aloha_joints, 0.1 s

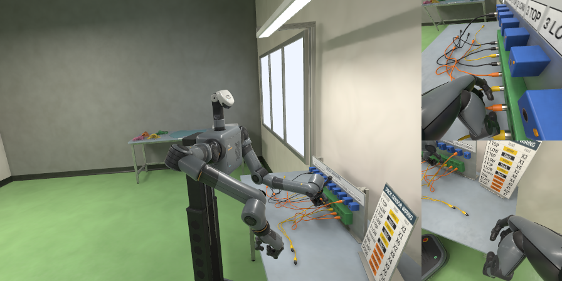R joints 15 106 -39 106 123 -47 -16, 425 -449 193, -38 17 -91, 89 34 -31, 12, tips 18 26 107, 26 66 109, 6 44 75, -13 40 67. L joints 22 0 -14 73 -22 -101 163, 588 245 72, 52 10 -85, 66 -68 32, 12, tips 17 -26 108, 26 -66 109, 6 -43 73, -13 -40 66. Torso joints 810. Base. Camera 688 -1324 849, -46 86 -22, 89 45 -9
[0.384, -0.003, -0.246, 1.275, -0.392, -1.770, 2.841, 0.12, 0.017, -0.026, 0.108, 0.026, -0.066, 0.109, 0.006, -0.043, 0.073, -0.013, -0.040, 0.066, 0.255, 1.850, -0.682, 1.858, 2.149, -0.822, -0.271, 0.13, 0.018, 0.026, 0.107, 0.026, 0.066, 0.109, 0.006, 0.044, 0.075, -0.013, 0.040, 0.067, 0.810, 0.000, 0.000, 0.000]

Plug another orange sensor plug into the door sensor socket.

[0.323, 0.005, -0.288, 1.421, -0.410, -1.842, 2.788, 0.13, 0.017, -0.026, 0.108, 0.026, -0.066, 0.110, 0.006, -0.043, 0.075, -0.013, -0.040, 0.067, 0.257, 1.850, -0.681, 1.857, 2.149, -0.824, -0.269, 0.13, 0.018, 0.026, 0.107, 0.026, 0.067, 0.109, 0.006, 0.044, 0.074, -0.013, 0.040, 0.068, 0.810, 0.000, 0.000, 0.000]
